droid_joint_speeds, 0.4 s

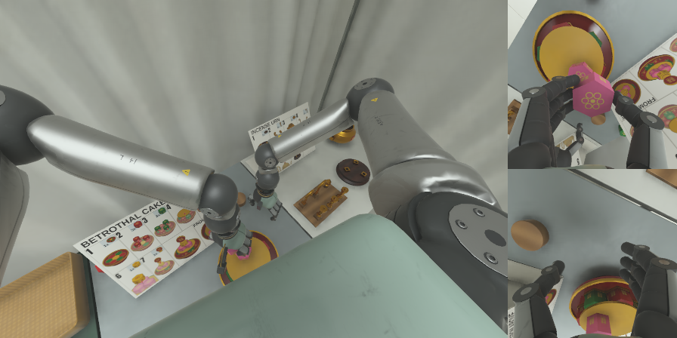R joints 90 41 -124 121 -60 -17 -54, 388 -203 114, 1 0 -100, -78 -62 -1, 85, tips 0 -52 145, 23 50 147, 0 50 147, -23 50 147. L joints 104 -4 -112 126 -64 -2 92, 283 -32 214, 1 1 -100, 57 82 1, 52, tips 0 36 145, 23 -27 146, 0 -33 147, -23 -31 146. Torso joints 829. Base. Camera 123 -33 788, 56 -26 -79, -42 -91 0

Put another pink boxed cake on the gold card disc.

[-0.01, -0.01, 0.00, -0.01, 0.00, 0.00, 0.00, 0.33, 0.000, 0.000, 0.000, 0.000, 0.000, 0.000, 0.000, 0.000, 0.000, 0.000, 0.000, 0.000, -0.23, -0.36, -0.15, 0.00, 0.03, -0.29, -0.17, 0.71, 0.000, 0.000, 0.000, 0.000, 0.000, 0.000, 0.000, 0.000, 0.000, 0.000, 0.000, 0.000, 0.003, 0.000, 0.000, 0.000]
